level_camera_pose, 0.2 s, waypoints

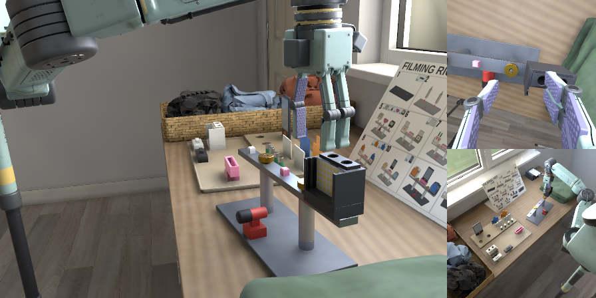R 129 163 597, 0 100 0, 48 0 -88, 65. Base. Camera 376, -1 29 96, 100 5 0
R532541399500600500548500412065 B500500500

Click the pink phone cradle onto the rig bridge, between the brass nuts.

R527540414499600500564500423035
